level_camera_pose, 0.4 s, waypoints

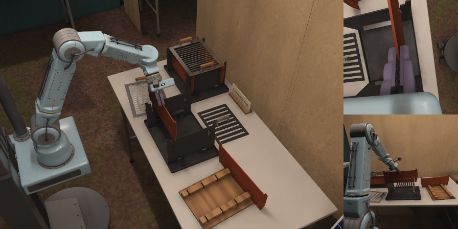R -71 1030 1075, 26 77 -59, -91 0 -41, 3. Base. Camera 1300, -2 72 70, 100 2 0
R482758519526577441409500459003 B500500500

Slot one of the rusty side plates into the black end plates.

R482775519526576441409500459000
